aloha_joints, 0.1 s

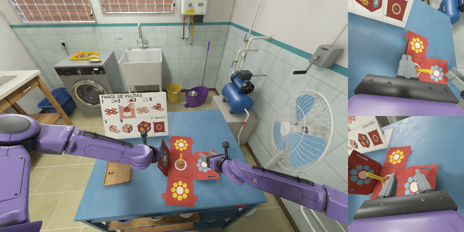R joints 65 58 82 115 5 36 71, 536 -124 883, 67 44 -60, 40 -89 -20, 50. L joints 108 40 45 121 13 53 110, 529 117 916, 66 -20 -72, 3 -96 29, 1. Torso joints 796. Base. Camera 133 8 1518, 74 7 -67, 9 -100 0
[1.877, 0.697, 0.785, 2.105, 0.233, 0.928, 1.915, 0.01, 1.141, 1.018, 1.428, 2.014, 0.085, 0.623, 1.232, 0.53, 0.796, 0.000, 0.000, 0.000]

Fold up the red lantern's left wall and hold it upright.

[1.886, 0.712, 0.774, 2.069, 0.277, 0.806, 1.863, 0.00, 1.134, 0.986, 1.405, 2.073, 0.010, 0.697, 1.197, 0.53, 0.796, 0.000, 0.000, 0.000]
